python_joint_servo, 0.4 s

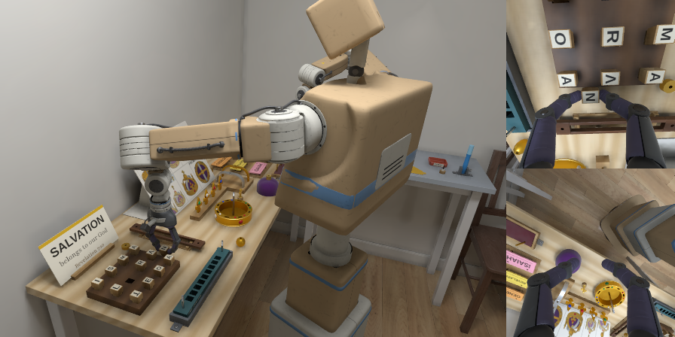R joints 118 41 -122 125 -68 9 30, 323 -280 219, 0 0 -100, -77 63 0, 34, tips 0 -26 146, 0 25 147. L joints 81 42 -112 87 -62 -5 -22, 388 339 50, 0 0 -100, 93 38 0, 22, tips 0 19 146, 0 -19 146. Torso joints 627. Base. Camera -356 808 725, 59 -69 -42, -75 -66 4
right.servo_j([2.051, 0.711, -2.125, 2.188, -1.183, 0.155, 0.523])
right.gripper.move(0.034)
right.move_thumb(0.000, -0.026, 0.146)
right.move_index(0.000, 0.025, 0.147)
left.servo_j([1.419, 0.726, -1.954, 1.519, -1.076, -0.095, -0.390])
left.gripper.move(0.022)
left.move_thumb(0.000, 0.019, 0.146)
left.move_index(0.000, -0.019, 0.146)
torso.move(0.627)
base.move(0.000, 0.000, 0.000)

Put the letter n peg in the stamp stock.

left.servo_j([1.420, 0.717, -1.951, 1.516, -1.081, -0.093, -0.383])
left.gripper.move(0.005)
left.move_thumb(0.000, -0.009, 0.131)
left.move_index(0.000, 0.021, 0.123)
